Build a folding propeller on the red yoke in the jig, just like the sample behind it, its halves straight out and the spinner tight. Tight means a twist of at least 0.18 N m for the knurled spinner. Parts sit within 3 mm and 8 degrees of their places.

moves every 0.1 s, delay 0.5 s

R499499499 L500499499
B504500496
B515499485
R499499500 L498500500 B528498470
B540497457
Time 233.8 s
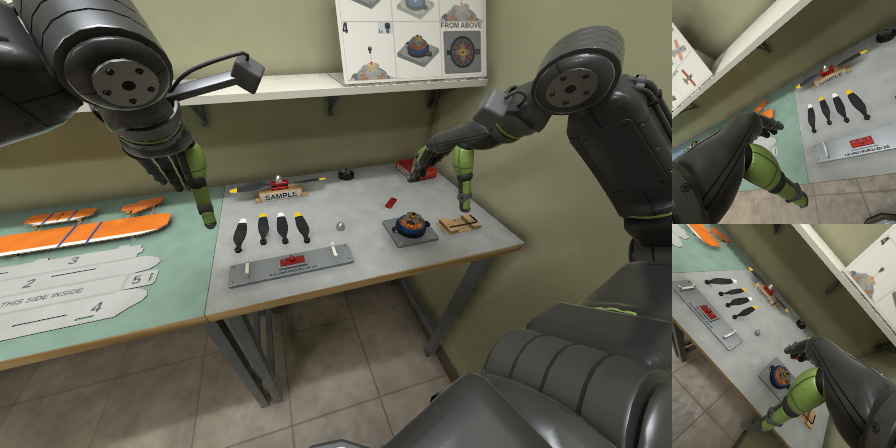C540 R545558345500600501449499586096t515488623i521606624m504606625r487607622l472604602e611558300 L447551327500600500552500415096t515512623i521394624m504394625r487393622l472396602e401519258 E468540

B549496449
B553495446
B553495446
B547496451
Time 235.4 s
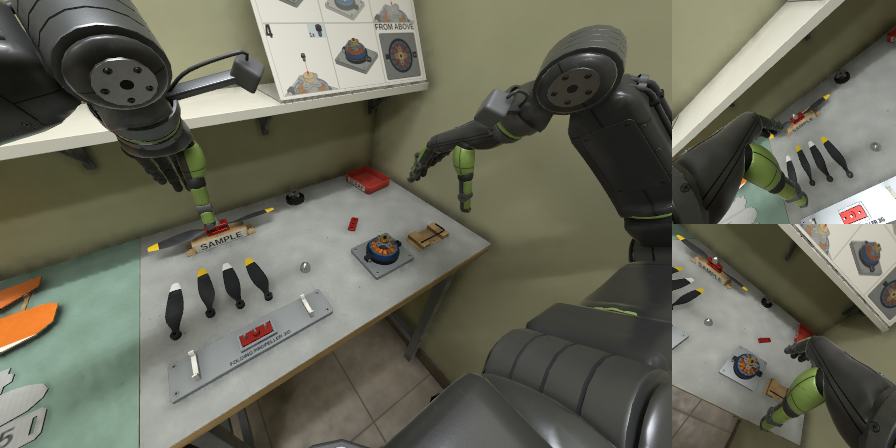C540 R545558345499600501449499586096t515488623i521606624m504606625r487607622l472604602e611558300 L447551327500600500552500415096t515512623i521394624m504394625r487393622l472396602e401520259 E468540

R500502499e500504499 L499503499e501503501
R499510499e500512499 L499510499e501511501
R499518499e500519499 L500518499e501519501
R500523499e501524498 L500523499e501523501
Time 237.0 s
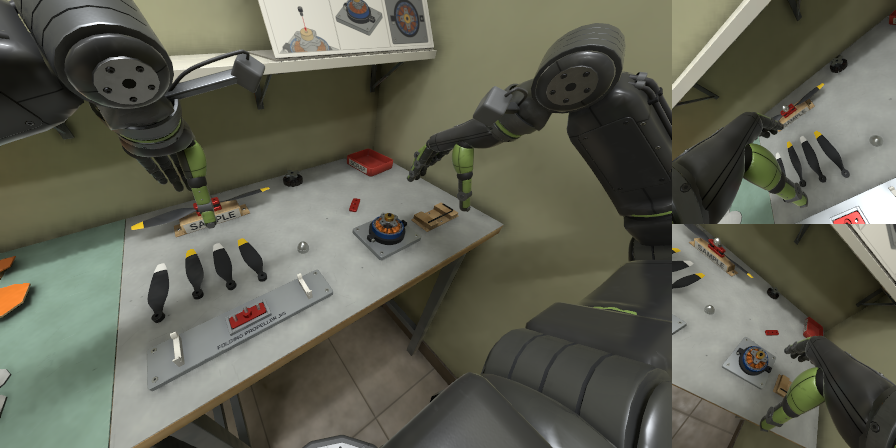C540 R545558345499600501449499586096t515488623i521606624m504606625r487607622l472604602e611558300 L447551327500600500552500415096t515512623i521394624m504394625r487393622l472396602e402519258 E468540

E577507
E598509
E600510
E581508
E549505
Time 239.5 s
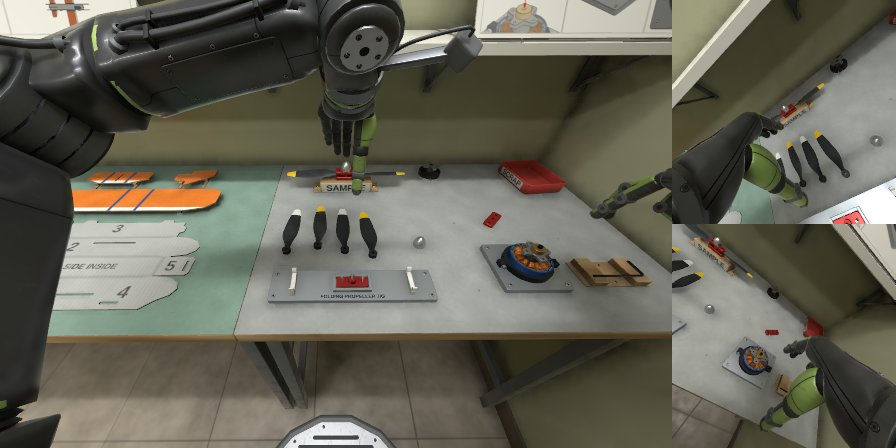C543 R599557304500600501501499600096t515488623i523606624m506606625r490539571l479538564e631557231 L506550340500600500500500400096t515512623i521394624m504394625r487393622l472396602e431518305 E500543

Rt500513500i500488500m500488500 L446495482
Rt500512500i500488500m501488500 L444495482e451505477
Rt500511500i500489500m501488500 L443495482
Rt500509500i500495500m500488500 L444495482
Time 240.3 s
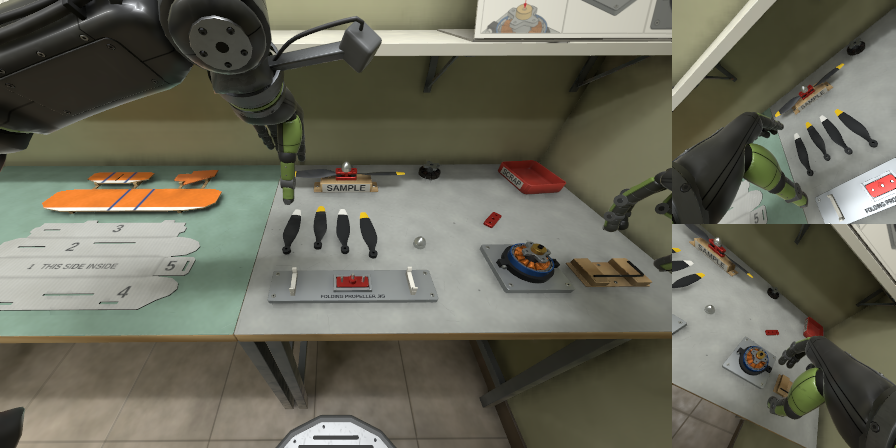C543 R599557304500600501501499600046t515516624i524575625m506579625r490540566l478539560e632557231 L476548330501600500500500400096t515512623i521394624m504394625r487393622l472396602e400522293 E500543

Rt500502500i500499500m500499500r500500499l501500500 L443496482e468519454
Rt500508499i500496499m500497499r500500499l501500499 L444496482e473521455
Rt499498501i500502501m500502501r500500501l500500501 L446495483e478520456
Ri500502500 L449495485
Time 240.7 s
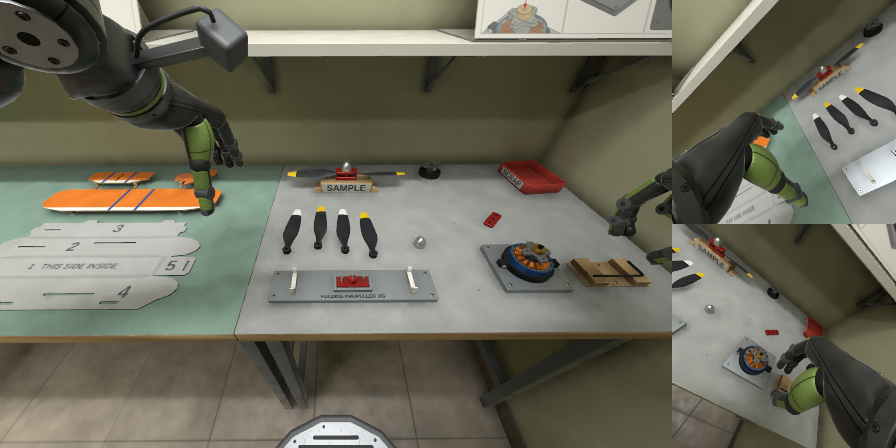C543 R599557304500600501501499600032t515523624i524570625m506570625r490540566l478539560e632557231 L455547323501600500500500400096t515512623i521394624m504394625r487393622l472396602e385528283 E500543

L456496487
Rm500501500 L464498489
Rl501500500 L473498492
L481498495
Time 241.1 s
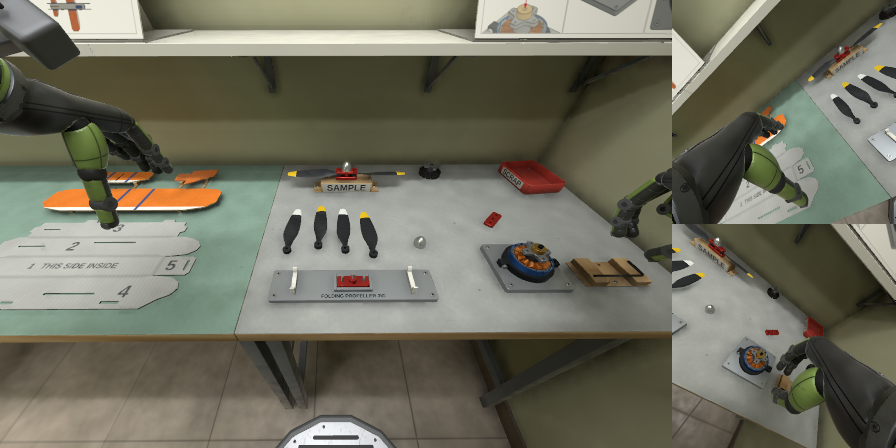C543 R599557304500600501501499600023t515528624i524566625m507566625r490540565l479539559e632557231 L427545315501600500500500400096t515512623i521394624m504394625r487393622l472396602e369539259 E500543

L491499498
hold
hold
hold
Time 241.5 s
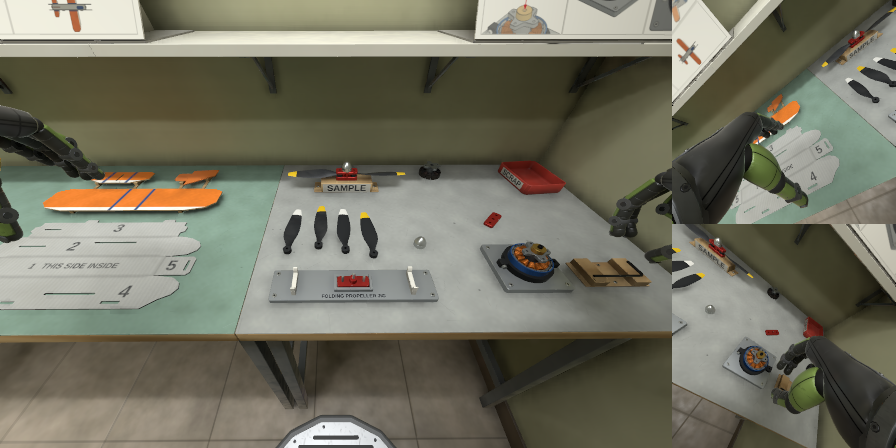C543 R599557304500600501501499600029t515525625i524569625m507568625r490540566l478539560e632557231 L410544309501600500500500400096t515512623i521394624m504394625r487393622l472396602e365545247 E500543

hold
hold
L500499501
hold
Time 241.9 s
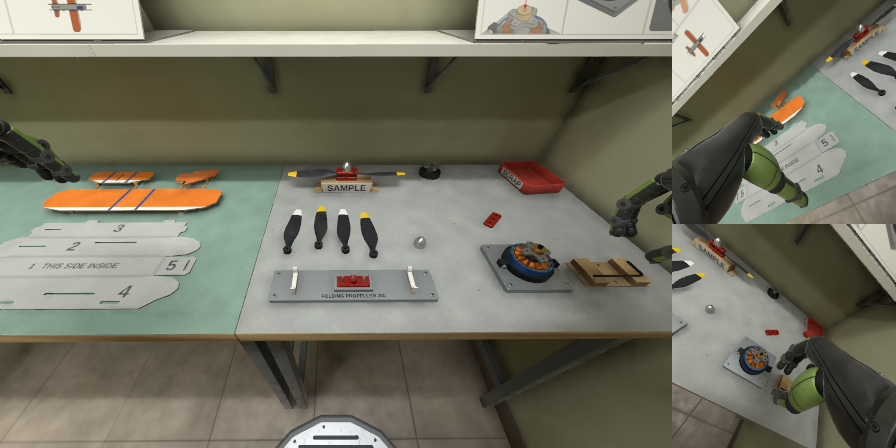C543 R599557304500600501501499600029t515525625i524569625m507569625r490540566l479539560e632557231 L406543308501600500500500400096t515512623i521394624m504394625r487393622l472396602e365546245 E500543

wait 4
R499500501
R499501501500500501500
R499502501500499502500
R499503501500499502500e499506501
R499503502500499502500e500507501
R499503503500499502500e500506501
R498504503500498503500e499505502
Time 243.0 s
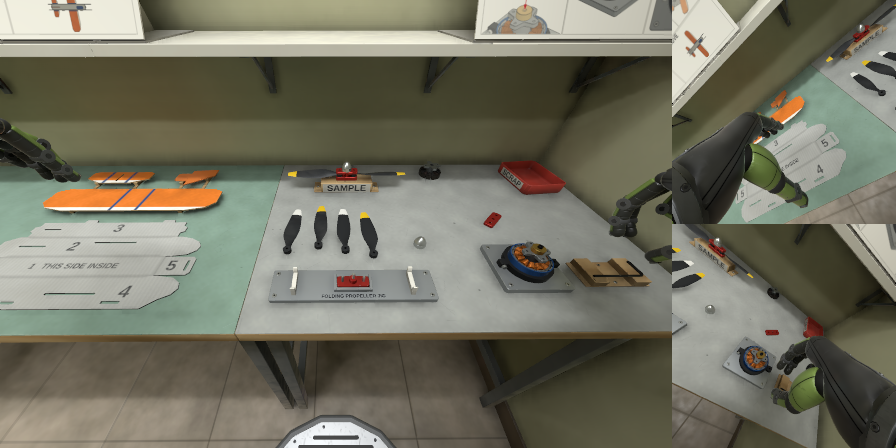C543 R599557304500600501501499600029t515525625i524569625m507569625r490540566l479539560e632558231 L406543308501600500500500400096t515512623i521394624m504394625r487393622l472396602e365546246 E500543

R496504503500497503500e499507504
R495504503500497503500e499508505
R495505504500497504500e499509504
R493506505500497504500e499508504
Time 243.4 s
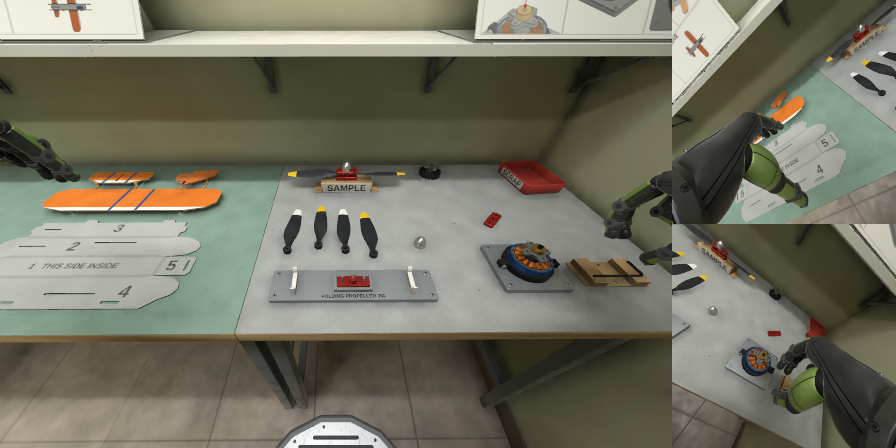C543 R598559304497600501499499600029t515525625i524569625m507569625r490540566l479539560e632560231 L406543308501600500500500400096t515512623i521394624m504394625r487393622l472396602e365546246 E500543

R492505506501496504500e499510505
R490505506501495504500e498510508
R488505507500495504500e498509511
R486504508501494504500e498509511
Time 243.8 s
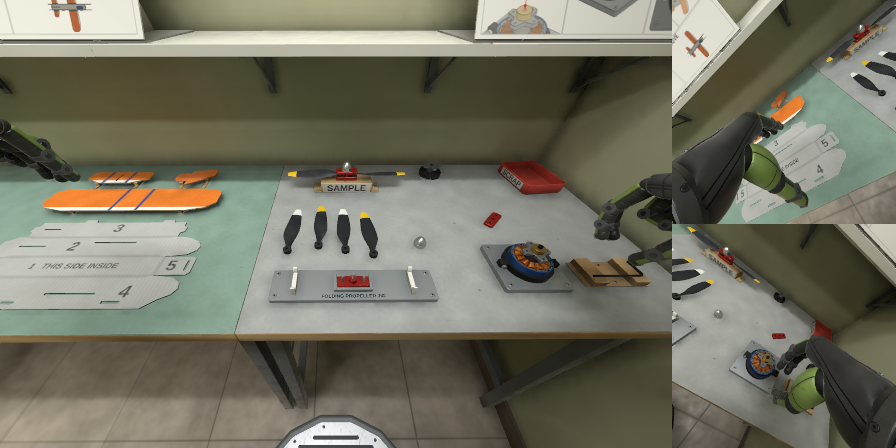C543 R597560305493600501496499600029t515525625i524569625m507569625r490540566l479539560e632562232 L406543308501600500500500400096t515512623i521394624m504394625r487393622l472396602e365546246 E500543

R485504508501493504500e498510511
R483503508501493504500e497508514
R482501509501492503500e497507517
R480501510501492503500e497506518
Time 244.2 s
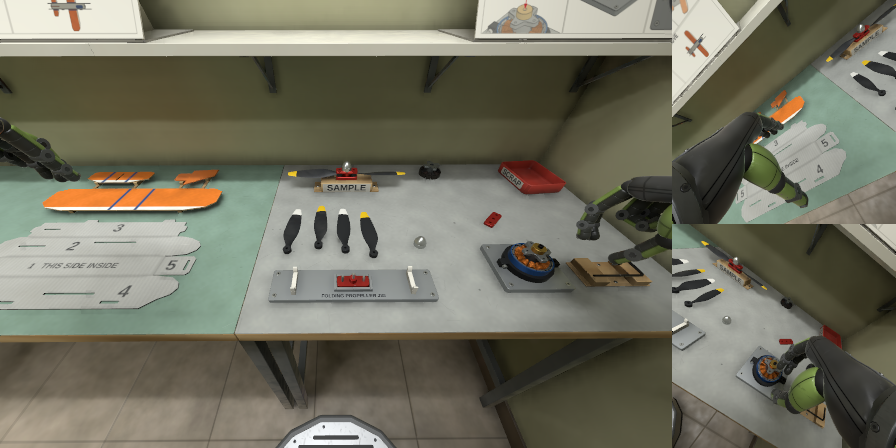C543 R593563307487599501490498599029t515525625i524569625m507569625r490540566l479539560e631566235 L406543308501600500500500400096t515512623i521394624m504394625r487393622l472396602e365546246 E500543

R479501509501491503500e496504518
R477499508501491502500e496503519
R476498508502491501500e496501520
R476498508502490500500e496499520
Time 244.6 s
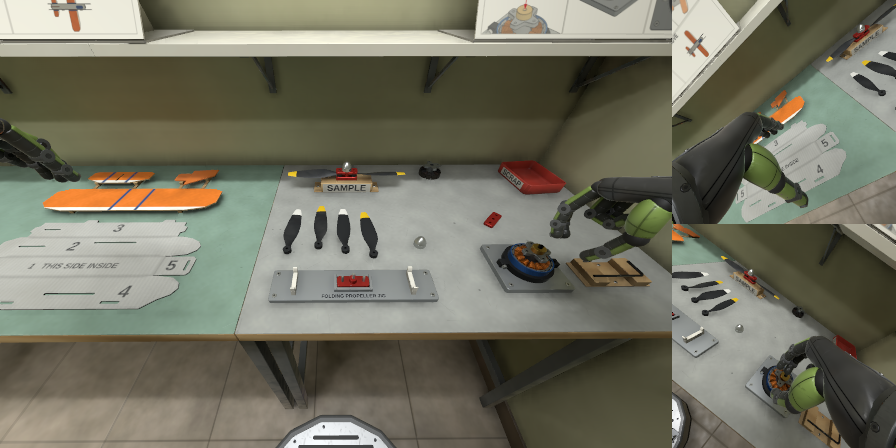C543 R586565311481598500480496598029t515525625i524569625m507569625r490540566l479539560e630570240 L406543308500600500500500400096t515512623i521394624m504394625r487393622l472396602e365546246 E500543

R476497507501490500500e496496520
R477496506501491499500e495495521
R477496505502491498500e496493518
R478495504502491498500e496490517
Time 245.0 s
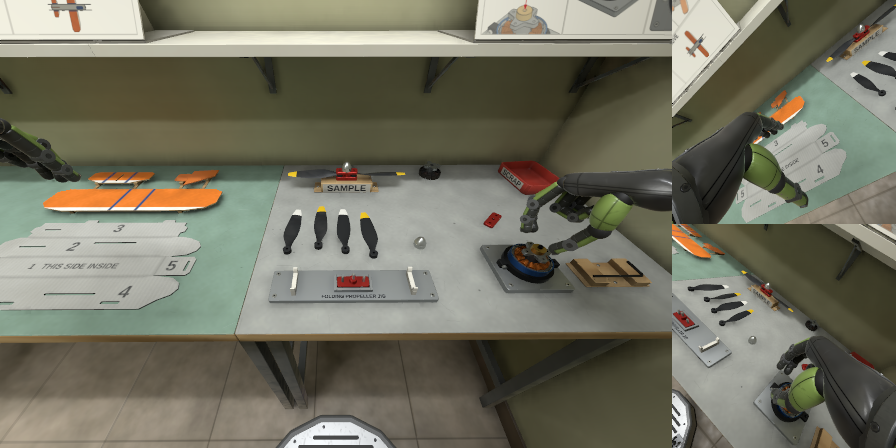C543 R576565315478598499466493594029t515525625i524569625m507569625r490540566l479539560e629571250 L406543308500600500500500400096t515512623i521394624m504394625r487393622l472396602e365546246 E500543

R479495503501492498500e496488516
R480496503501492497500e495488517
R482496502502493496500e496487514
R484496501502494496500e497486511
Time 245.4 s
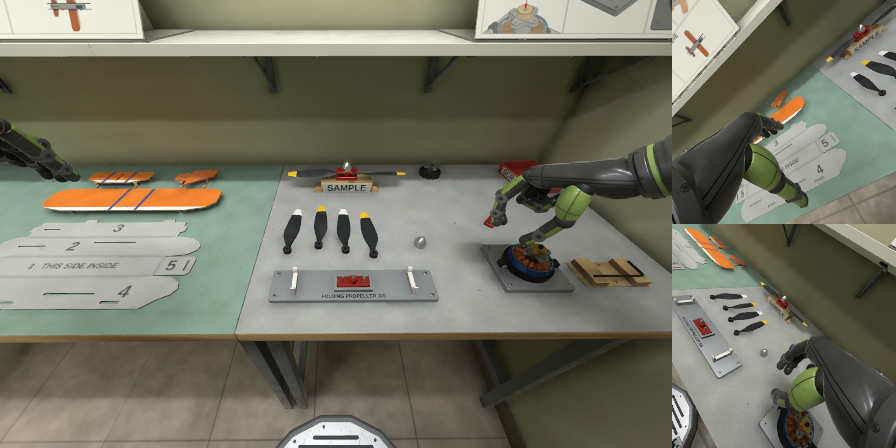C543 R567564317479598498454492589029t515525625i524569625m507569625r490540566l479539560e627570257 L406543308500600500500500400096t515512623i521394624m504394625r487393622l472396602e365546246 E500543

R486496501501494496500e497485510 L500499500
R488497500501495496500e497487509
R490497500501496496500e497488508
R491498500501496496500e497488507
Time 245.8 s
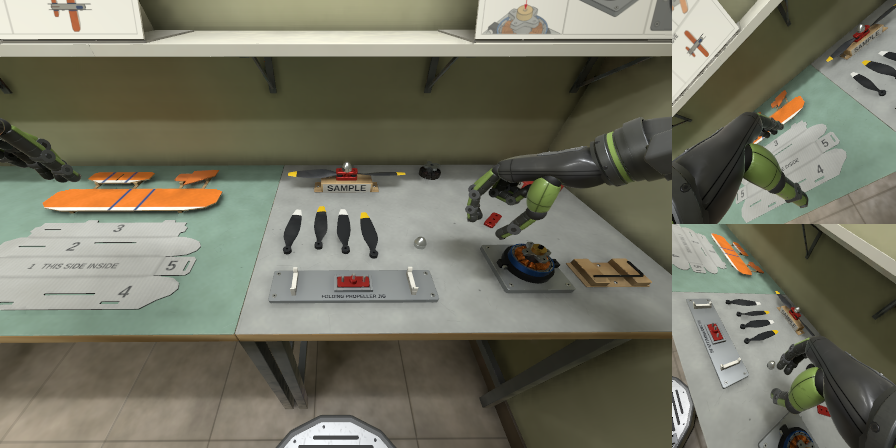C543 R557562319485599497442493581029t515525625i524569625m507569625r490540566l479539560e625563267 L406543308500600500500500400096t515512623i521394624m504394625r487393622l472396602e365546246 E500543

R492498500501496496500e498488505 Le500499500
R494498500501497497500e499489504
R495498500501498498500e498491503 Le500500499
R496498500501498498500e499493502
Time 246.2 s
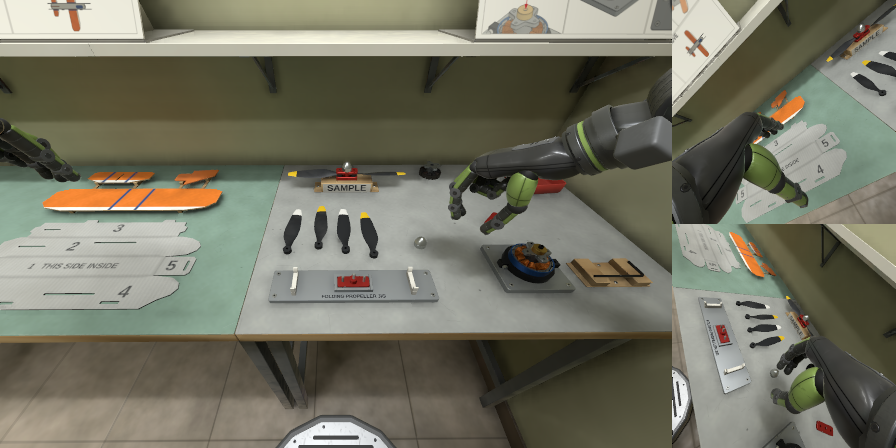C543 R551560319492600498435496576029t515525625i524569625m507569625r490540566l479539560e623557271 L406543308501600500500500400096t515512623i521394624m504394625r487393622l472396602e365546246 E500543

R498499500501499498500e498494502
R499499500e499496501
R500499500500499499500e499497501
R500499500
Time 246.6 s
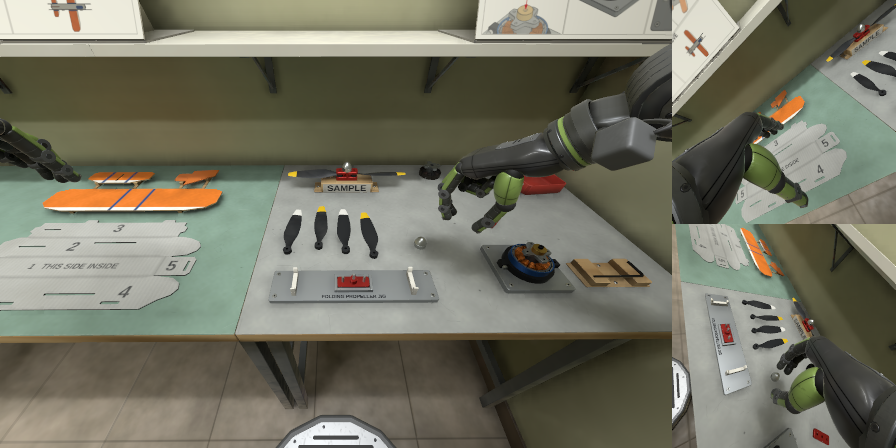C543 R548561320497600499431499572029t515525625i524569625m507569625r490540566l479539560e622553273 L406544308501600500500500400096t515512623i521394624m504394625r487393622l472396602e365546245 E500543

R500500500500500500500
hold
hold
hold
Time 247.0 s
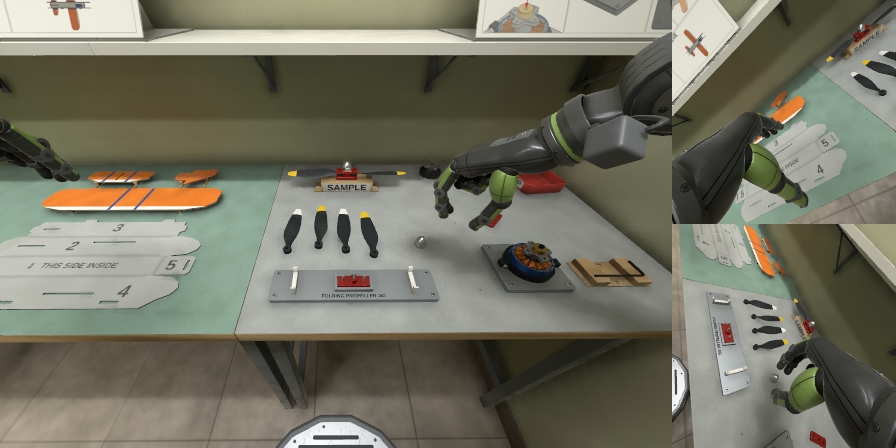C543 R547560320500600500430500571029t515525625i524569625m507569625r490540566l479539560e622551273 L406543308501600500500500400096t515512623i521394624m504394625r487393622l472396602e365546245 E500543

hold
R501499499
hold
hold
R501499500
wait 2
R490501503500497500500
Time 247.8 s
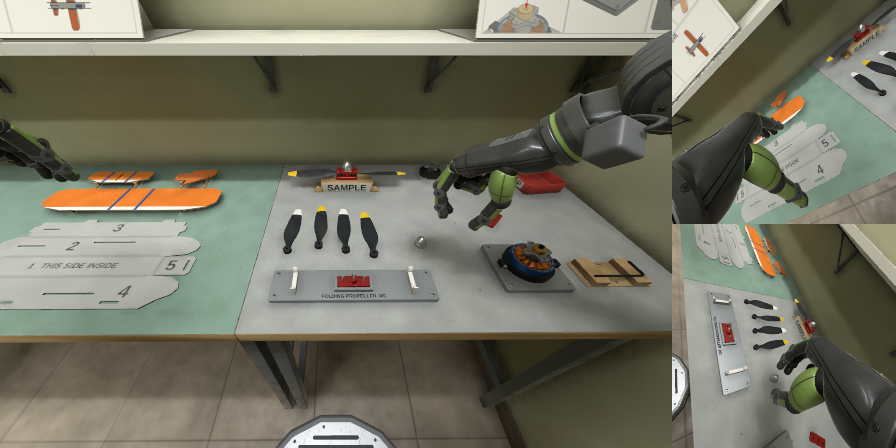C543 R547559320500600500430500571029t515525625i524569625m507569625r490540566l479539560e622550273 L406543308501600500500500400096t515512623i521394624m504394625r487393622l472396602e365546246 E500543

R478503507500493500500
R464506511500489500500
R452509515500486500500
R445510517500484500500
R444510518501483500500
R444510517501482500500
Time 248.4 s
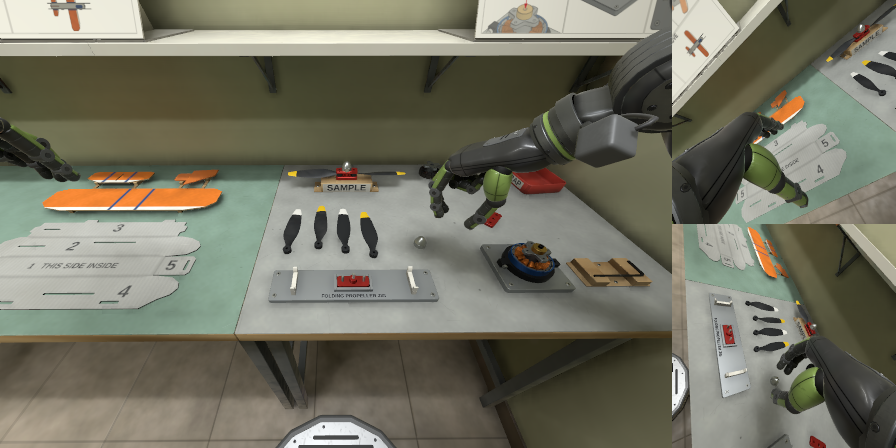C543 R544560321500600500427500569029t515525625i524569625m507569625r490540566l479539560e621550275 L406543308501600500500500400096t515512623i521394624m504394625r487393622l472396602e365546246 E500543

R444513517501483500500e453503531
R447518516501484500500e456505525
R452523515501485500500
R466529510501489501500
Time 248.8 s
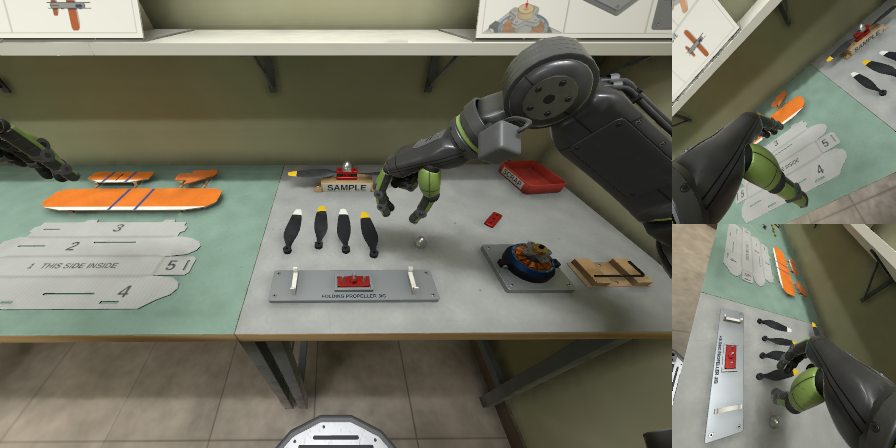C543 R520564329501600500412501548029t515525625i524569625m507569625r490540566l479539560e603552295 L406543308501600500500500400096t515512623i521394624m504394625r487393622l472396602e365546245 E500543

R480533506501493501500
R493529503
R499522500
R501512499
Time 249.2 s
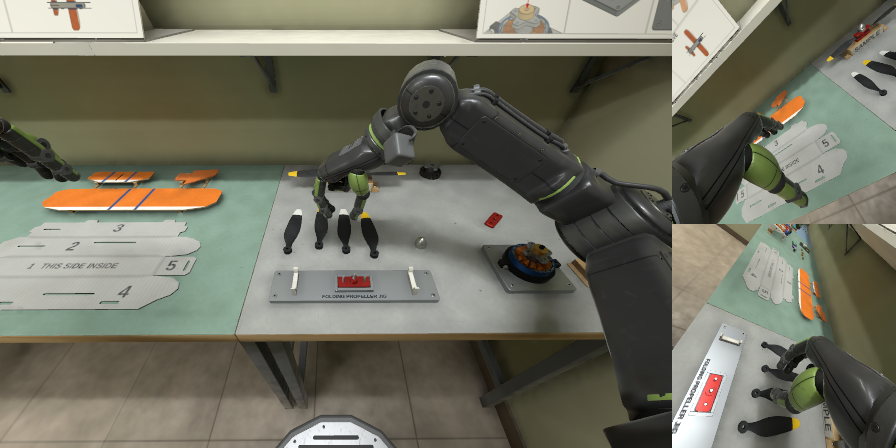C543 R497573336502600500403502525029t515525625i524569625m507569625r490540566l479539560e583555307 L406543308501600500500500400096t515512623i521394624m504394625r487393622l472396602e365546245 E500543

hold
R501500499
hold
hold
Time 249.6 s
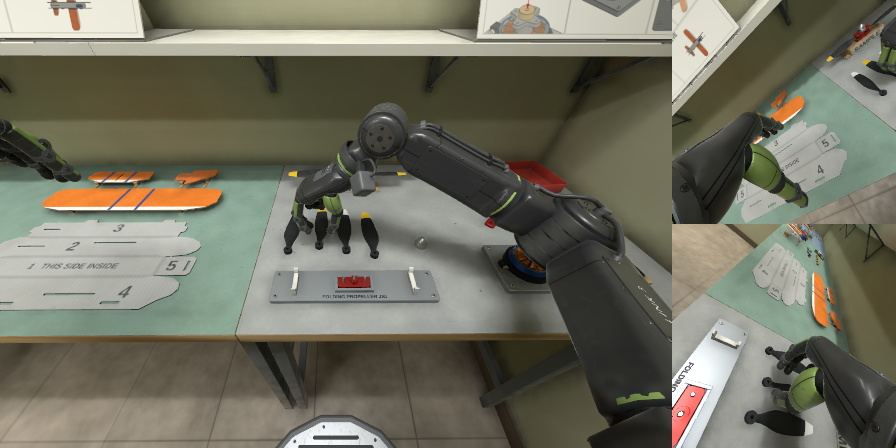C543 R491585338501600501402501519029t515525625i524569625m507569625r490540566l479539560e579562308 L406543308501600500500500400096t515512623i521394624m504394625r487393622l472396602e365546245 E500543

hold
hold
hold
R501498499
hold
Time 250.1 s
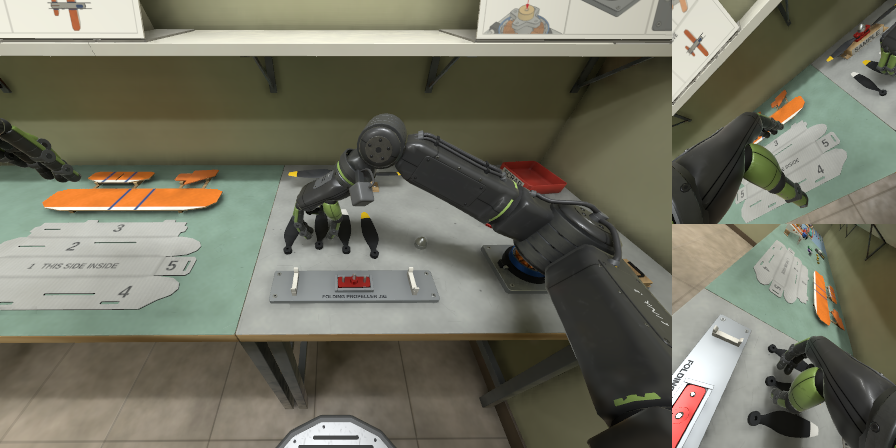C543 R491587338501600501402501519029t515525625i524569625m507569625r490540566l479539560e580563308 L406543308501600500500500400096t515512623i521394624m504394625r487393622l472396602e365546245 E500543

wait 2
R501507499500500501500
R501515499
R501517499500500501500
R501513499
R501508499
R501503499
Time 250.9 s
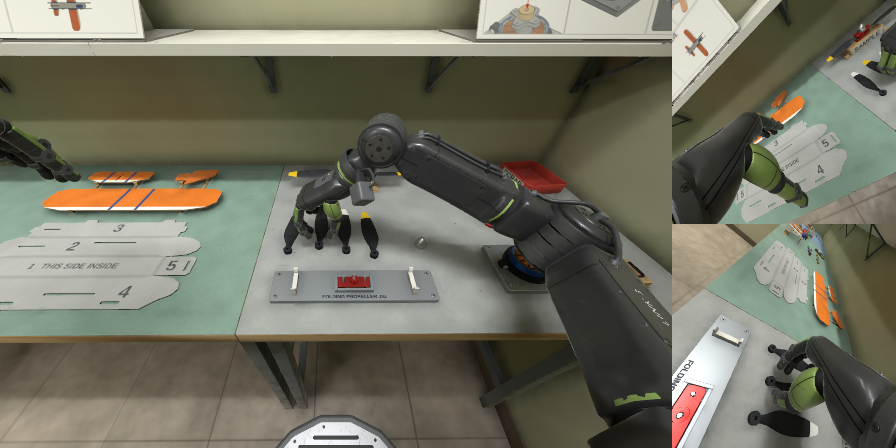C543 R491587338501600501402501519029t515525625i524569625m507569625r490540566l479539560e580564308 L406543308501600500500500400096t515512623i521394624m504394625r487393622l472396602e365546245 E500543

hold
R501501499
Rt501500500
hold
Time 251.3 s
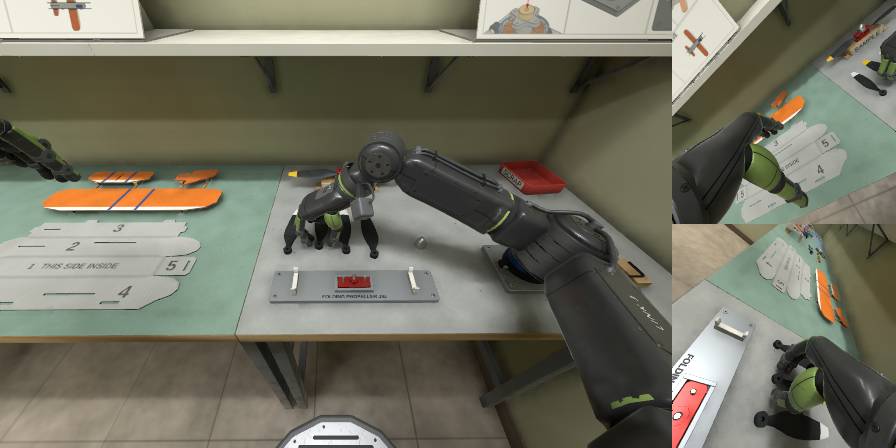C543 R491593338500600501402500519029t515525625i524569625m507569625r490540566l479539560e581567307 L406543308501600500500500400096t515512623i521394624m504394625r487393622l472396602e365546245 E500543

Rt501505500i500496500m500495500
R501500499t500505500
R500499499t500505500i500496500m500495500
R500499499t500506500i500496500m500495500
Rt500505500i500496500m500495500
Rt500505500i500496500m500495500
Rt500506499i500496500m500495500
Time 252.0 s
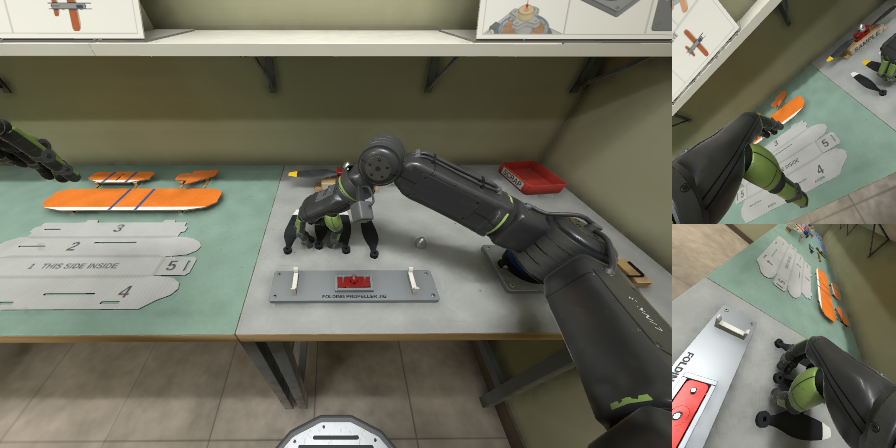C543 R491594338500600501402500519028t515525624i524568625m507568625r490540566l479539560e581567307 L406543308501600500500500400096t515512623i521394624m504394625r487393622l472396602e365546245 E500543

Rt500501500i500496501m500499500
Rt500503499i500500499m500499499
Rt501509498i499497499m499496498r500500499l500500499
Rt502516495i499495497m499493497r500500497l500500497
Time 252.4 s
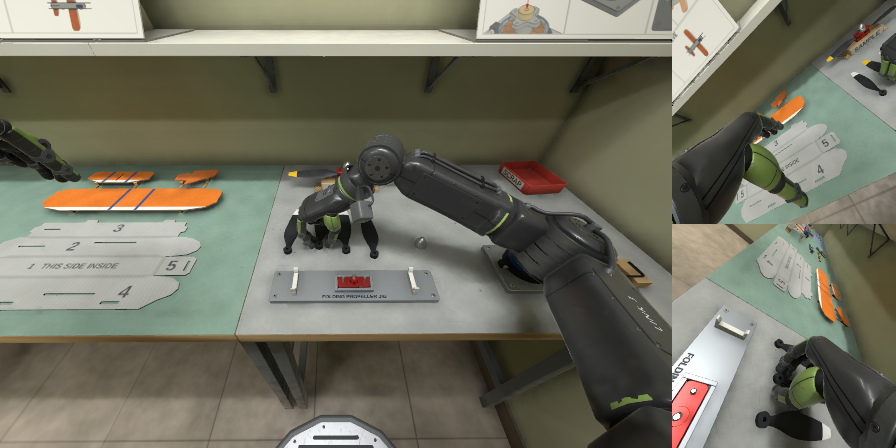C543 R491593338500600501402500519014t515532625i524562625m507560625r490540566l479539560e581567307 L406543308501600500500500400096t515512623i521394624m504394625r487393622l472396602e365546245 E500543

R501497499t502519493i499492497m499491496
R501488499t502517494i499491497r500500497l501500497
R501478498500498500500i498490497r500500497l501501497
R503469493500489500500t501512496i498491497m500494498
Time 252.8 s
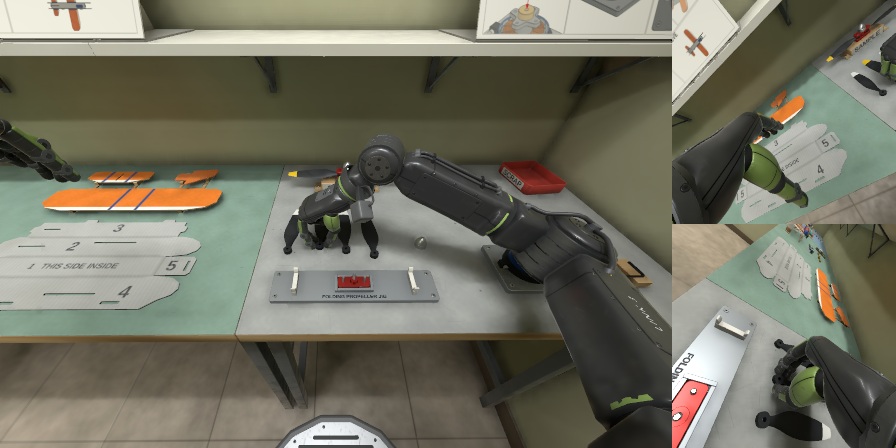C543 R491593338500600501402500519012t515532625i524560625m507559625r490540566l479539560e581567307 L406543308501600500500500400096t515512623i521394624m504394625r487393622l472396602e365546245 E500543

R507467487501479500500t500510497i498492497m500496498r500500497l500500498e497484503
R509478483502471500500r500501497l500500498e497491502
R511491480501466500500l500500498e495498502
R511498479501464500500t500513496i499491498m500495498r500501497l500501498
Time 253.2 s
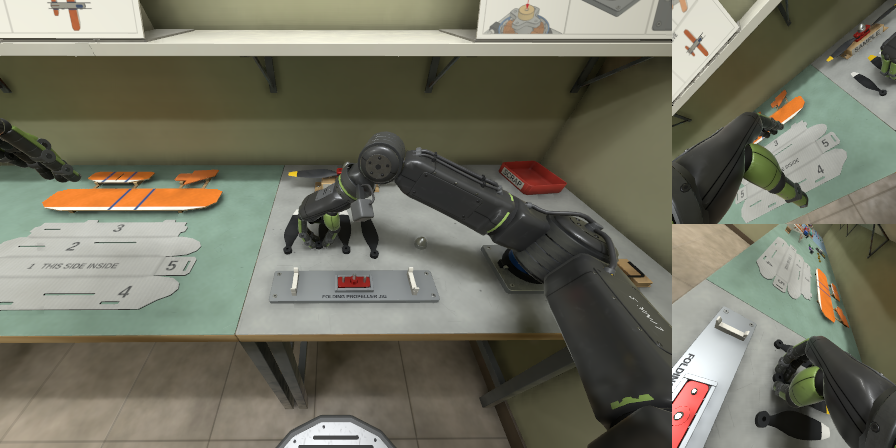C543 R491592338500600501402500519008t515536624i524561625m506557625r490540563l479539557e581566307 L406543308501600500500500400096t515512623i521394624m504394625r487393622l472396602e365546245 E500543

R511499479501464500500t501515495i499490497m500494498l500501498
R511499478501463500500t501516495r500501498
R511499478502463500500i498489496m500493497l500501499
R510499478502464499500r500502499e486497504
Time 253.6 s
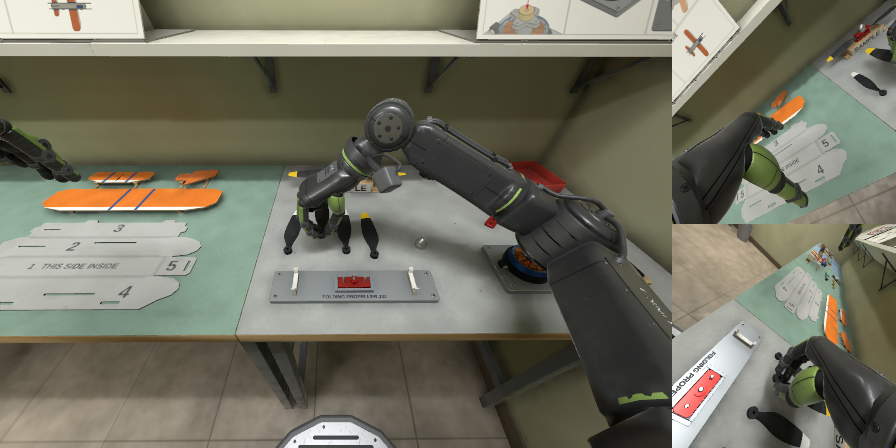C543 R493580333500600503400500491008t515535624i523561625m506556625r490540560l479540554e580561308 L406544308501600500500500400096t515512623i521394624m504394625r487393622l472396602e365546245 E500543

R510499480502466499500e492488503
R510500482501469500500e498480502
R509502485501475500500e498479502
R506505489501482500500t501515495i498490497m499495498r499500500e499485501
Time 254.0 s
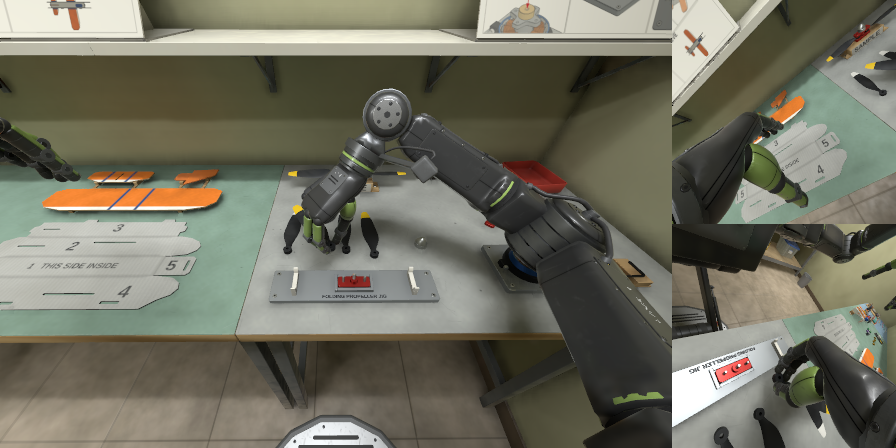C543 R497580324498600504420501441008t515536624i524561625m506556625r490541557l478541551e576562309 L406543308501600500500500400096t515512623i521394624m504394625r487393622l472396602e365546245 E500543

R504508493500488500500t500511496i498492497m499496498e500495500
R503507496
R501504498m500496498
R501502500500500500500t501512497
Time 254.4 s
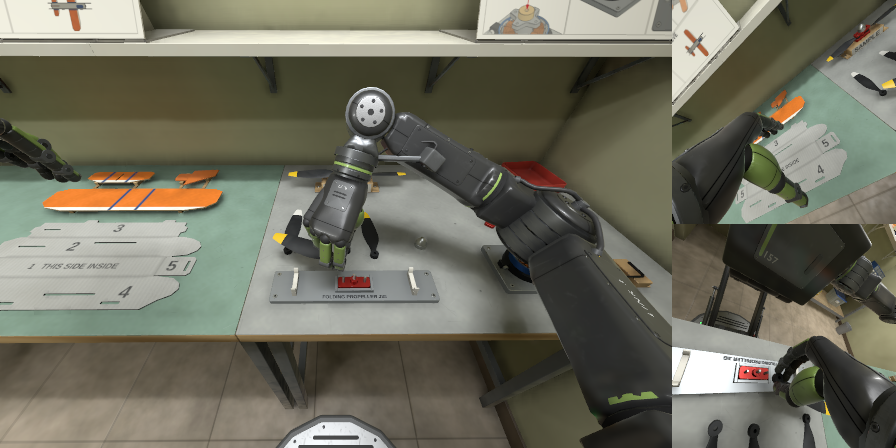C543 R501580316496600506459504409008t515536624i524560625m507556625r490543556l478542551e573558311 L406544308501600500500500400096t515512623i521394624m504394625r487393622l472396602e366546245 E500543

R501501500
hold
hold
R500499499500499500500
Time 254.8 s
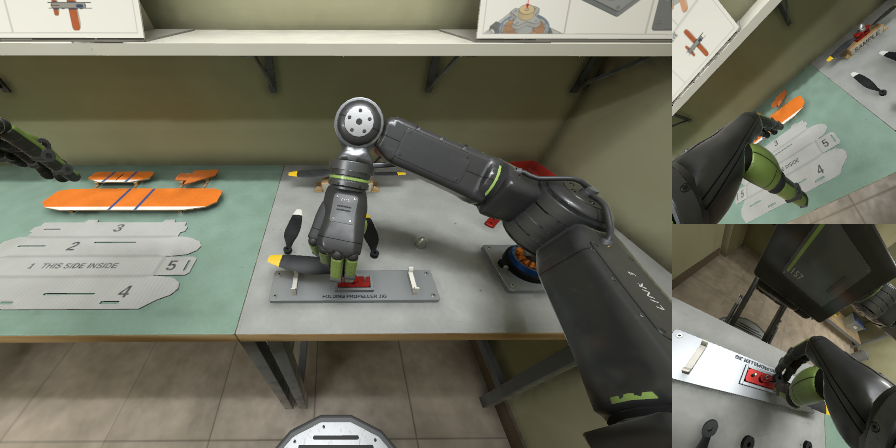C543 R503583312495600506478504403008t514535624i523560625m506556625r490543556l478542551e573555311 L406543308501600500500500400096t515512623i521394624m504394625r487393622l472396602e366546245 E500543

R499499499498496499500e494494502
R499500500497492499500e490489502
R499500501496490499500
R498500500496490499500e488492502
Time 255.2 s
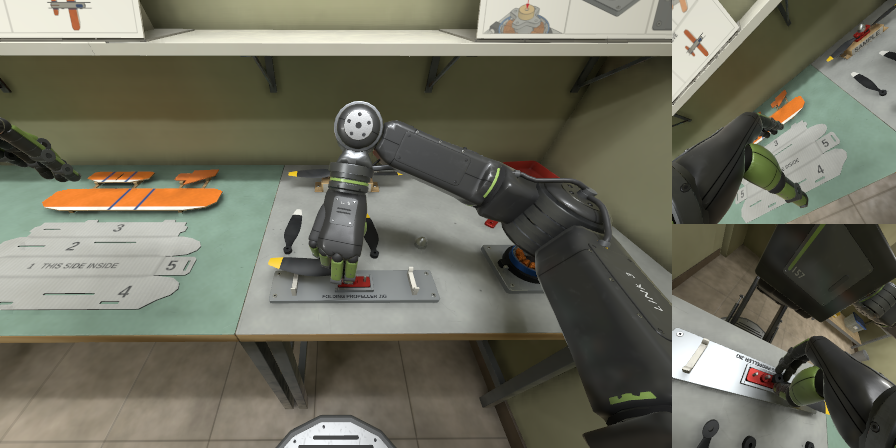C543 R503584312495600505478504403008t514535625i523560625m506556625r490543556l478542551e573555311 L406543308501600500500500400096t515512623i521394624m504394625r487393622l472396602e365546245 E500543

R499500500498494499500
R500501499e498490500
R502503499e500496500
R502503499
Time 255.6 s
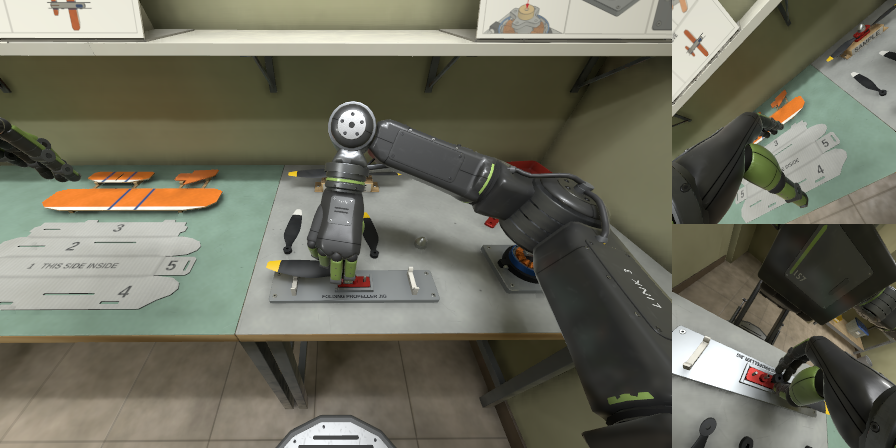C543 R502584312496600503484502401008t514535625i523560625m506556625r490543556l478542551e571553311 L406543308501600500500500400096t515512623i521394624m504394625r487393622l472396602e365546245 E500543

R501504499
R501504499
R501504499
R501504500
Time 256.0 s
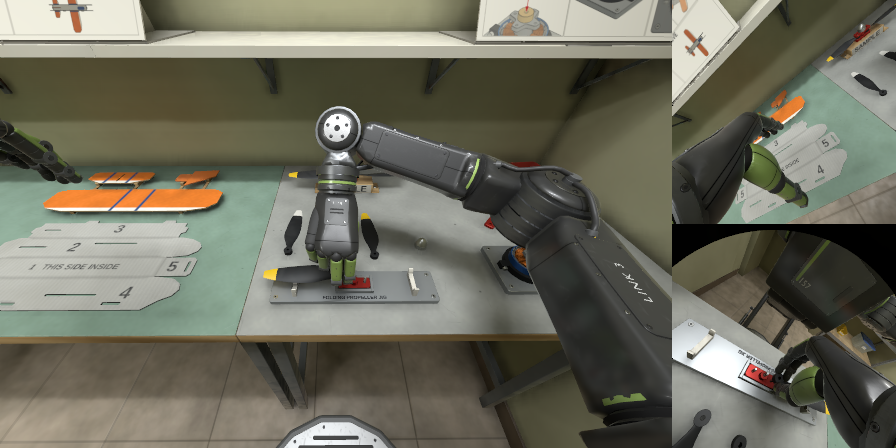C543 R501585313498600499493499400008t514535625i523560625m506556625r490543556l478542551e568550312 L406544308501600500500500400096t515512623i521394624m504394625r487393622l472396602e366546245 E500543

R501504500
R501503499
R501502499
hold
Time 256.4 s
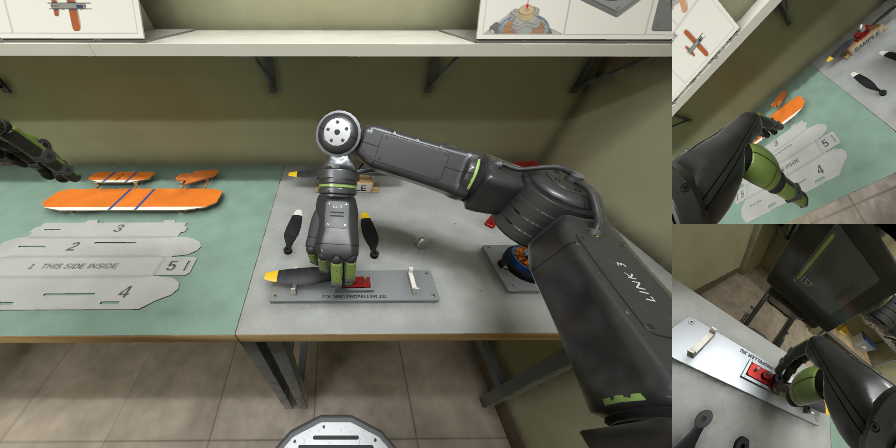C543 R502587313497600499493499400008t514535625i523560625m506556625r490543556l478542551e568551312 L406544308501600500500500400096t515512623i521394624m504394625r487393622l472396602e365546245 E500543

hold
Rt502509497i499494498m500498499
Rt501503499i500498500m500499500
Rt500499500i500501500m500501500
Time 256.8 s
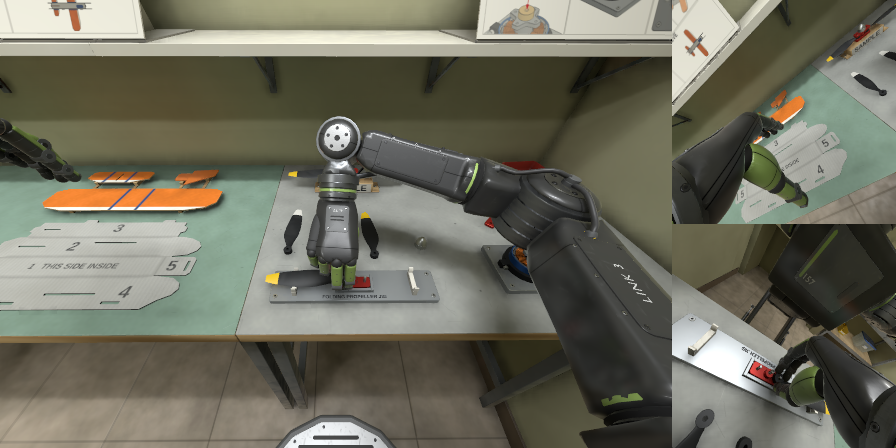C543 R502589313497600499493499400008t514535625i523560625m506556625r490543556l478542551e568552312 L406544308501600500500500400096t515512623i521394624m504394625r487393622l472396602e365546245 E500543

Rt499497500i500503500m500503500
Rt500495500i500505500m500505500
Rt500489500i500511500m500513500r500498504l501498502
Rt501492500i500507500m500511500r500499504l500499503
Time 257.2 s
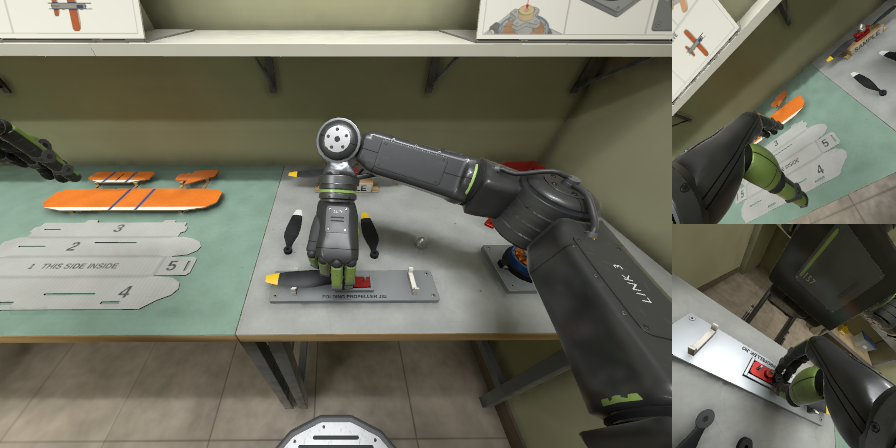C543 R502589313497600499493499400009t515535625i523561625m506556625r490543556l478542551e568552312 L406544308501600500500500400096t515512623i521394624m504394625r487393622l472396602e365546245 E500543

Rt501496500i500502500m500507500r500498507l501498506
hold
Rr500500503l500500502
Rr500500502l500500502
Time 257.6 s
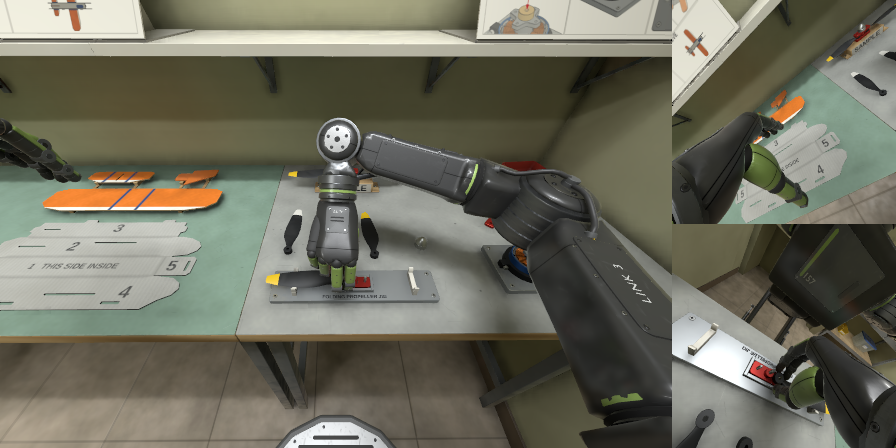C543 R502589313497600499493499400017t514531625i524565625m506560625r490543556l478542551e568552312 L406544308501600500500500400096t515512623i521394624m504394625r487393622l472396602e365546245 E500543

Rr500500502
R501497499
R501487499r500500502l501500501
R502478500500502500500l501500501
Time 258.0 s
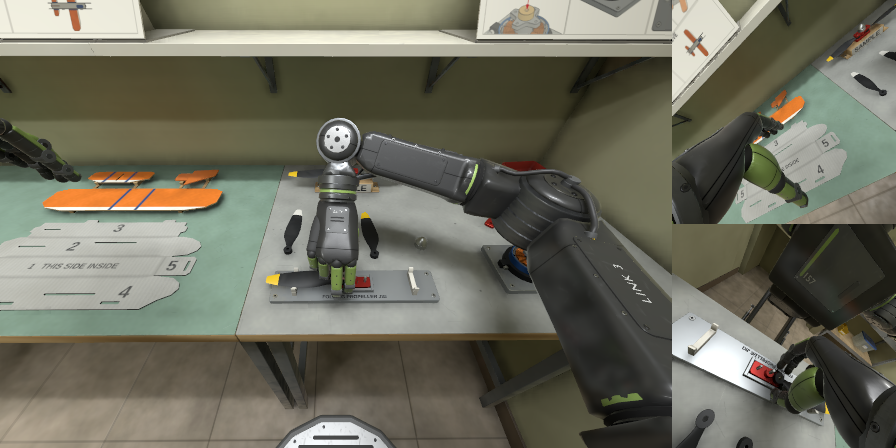C543 R502589313497600499493499400029t515525625i524569625m506569625r490541564l478540557e568552312 L406544308501600500500500400096t515512623i521394624m504394625r487393622l472396602e365546245 E500543

R506477505500514500500e512487497
R511483510500528500500e525489494
R515491513500535499500e535495490
R516496514500537499500e536497488
R515498515500538500500e538498485
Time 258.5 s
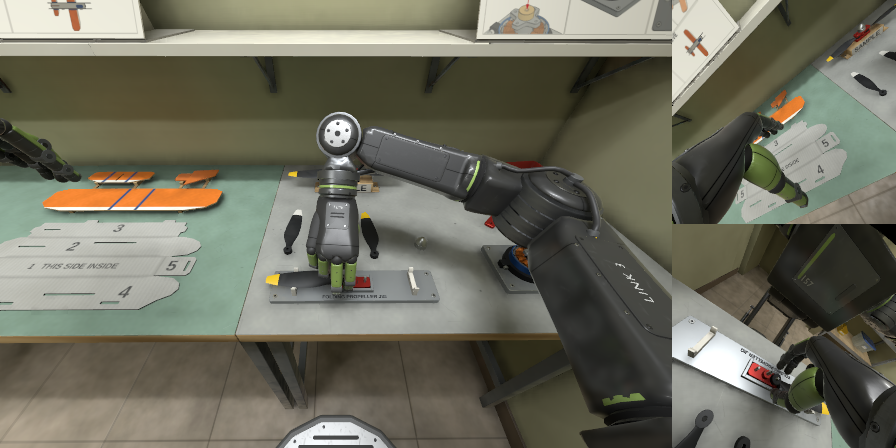C543 R502586313497600499493499400029t515525625i524569625m506569625r490540566l479539559e568551312 L406544308501600500500500400096t515512623i521394624m504394625r487393622l472396602e365546245 E500543

R514499514500538500500e536499484
R514499514500538500500e533497483
R514499514501537499500e532496481
R515500514501537499500e528494481
